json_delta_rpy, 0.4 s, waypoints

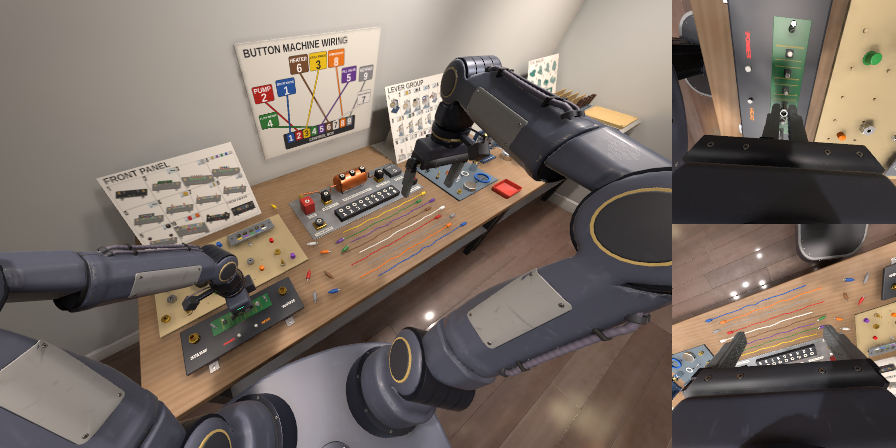R 380 -367 355, 0 0 -100, 0 100 0, 110. L 356 141 72, 0 0 -100, 97 24 0, 11. Base. Camera 46 -25 704, 62 -20 -75, -31 -95 0

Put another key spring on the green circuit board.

{"right": {"position": {"x": -0.1, "y": 0.0, "z": 0.0}}, "left": {"position": {"x": 0.0, "y": 0.3, "z": -4.1}, "rotation": {"roll": 0.0, "pitch": -0.1, "yaw": 0.0}, "grip": 0.00}, "base": {"forward": -0.1, "left": 0.0, "turn_left": 0.0}}
